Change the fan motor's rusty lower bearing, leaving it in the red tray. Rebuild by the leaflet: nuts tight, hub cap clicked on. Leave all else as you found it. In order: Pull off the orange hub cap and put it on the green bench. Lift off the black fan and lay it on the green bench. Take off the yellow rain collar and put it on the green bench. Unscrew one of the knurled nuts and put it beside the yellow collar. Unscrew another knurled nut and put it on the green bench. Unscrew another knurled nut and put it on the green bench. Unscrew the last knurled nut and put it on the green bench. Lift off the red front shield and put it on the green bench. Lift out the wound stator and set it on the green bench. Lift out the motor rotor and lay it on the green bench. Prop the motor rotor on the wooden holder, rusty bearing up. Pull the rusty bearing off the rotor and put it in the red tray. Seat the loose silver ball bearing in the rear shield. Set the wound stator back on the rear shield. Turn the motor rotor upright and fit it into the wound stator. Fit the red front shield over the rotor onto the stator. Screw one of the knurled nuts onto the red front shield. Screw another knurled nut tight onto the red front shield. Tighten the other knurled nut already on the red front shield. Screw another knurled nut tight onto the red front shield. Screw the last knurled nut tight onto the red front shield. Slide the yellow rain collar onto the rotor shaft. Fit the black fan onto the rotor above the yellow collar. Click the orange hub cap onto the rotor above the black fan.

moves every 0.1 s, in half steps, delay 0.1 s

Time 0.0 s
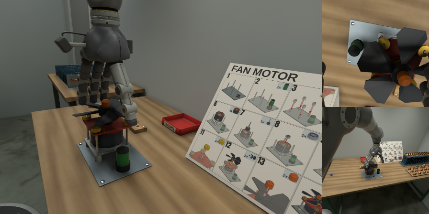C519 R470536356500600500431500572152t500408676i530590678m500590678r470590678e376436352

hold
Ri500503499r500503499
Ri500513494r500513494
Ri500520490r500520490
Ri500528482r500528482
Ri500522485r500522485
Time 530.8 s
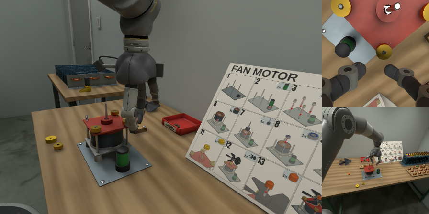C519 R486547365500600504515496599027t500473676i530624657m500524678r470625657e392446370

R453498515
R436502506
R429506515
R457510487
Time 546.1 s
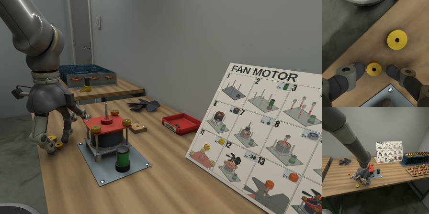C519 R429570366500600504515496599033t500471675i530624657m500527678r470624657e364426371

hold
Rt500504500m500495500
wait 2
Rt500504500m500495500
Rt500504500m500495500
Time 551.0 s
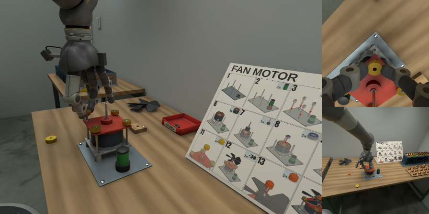C519 R450544370501600504514496599019t500476675i530595676m500519677r470596676e364426373

R500510500
R502510500
R500508500
R500506500
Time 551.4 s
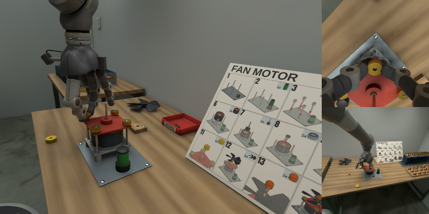C519 R450547370501600504514496599019t500477675i530595676m500519677r470596676e365427373

R500498500
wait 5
Rt500505499m500492498
Rt500501500m500499500
Rt500499500m500501500
Rt500497500m500502500
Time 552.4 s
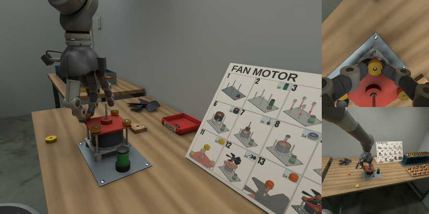C519 R450547370501600504514496599023t500475675i530595676m500521678r470596676e365427373

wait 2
Rt500500499
Rt500501500i500506497m500502500r500505497
R492500501i500516491r500517491
R472500504t500500501i500517491m500503500r500520488
R462500498t500499501i500516490r500519487
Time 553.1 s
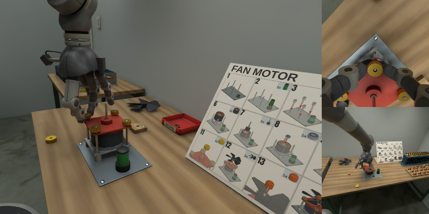C519 R447547370501600504515496599026t500474675i530607670m500523678r470611668e363426373

R471500480i500515489r500512490
R494500470t500499500i500512490r500512490
R527500486i500509493
R552500501i500505496r500507494
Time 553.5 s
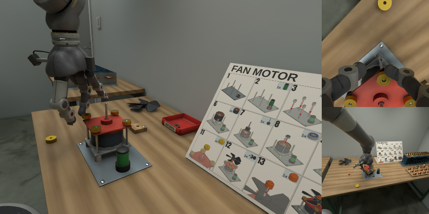C519 R447546367501600505514495599033t500473676i530624658m500529679r470621660e362426372

R569500489r500505496
R560502494m500493499
R529502538m500496499r500502498
R496500562m500499500
